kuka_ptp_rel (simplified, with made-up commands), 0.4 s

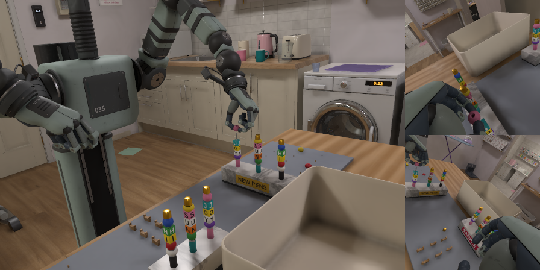R joints 130 70 75 103 66 -27 -63, 472 -275 220, -14 32 -94, 91 41 1, 18, tips 14 18 91, 14 61 91, 6 37 62, -8 34 55. L joints 150 3 2 109 -16 -7 16, 538 108 150, -10 -41 -91, -99 0 11, 5, tips 14 -25 91, 15 -50 92, 5 -37 57, -9 -34 51. Torso joints 642. Base. Camera 1003 -509 410, -65 69 -32, 74 67 -8

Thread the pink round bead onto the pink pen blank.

R: GRIP(17.7)
L: PTP_REL {A1 -2.07, A2 -0.46, A3 0.36, A4 0.03, A5 0.20, A6 1.92, A7 -0.23}
L: GRIP(1.9)
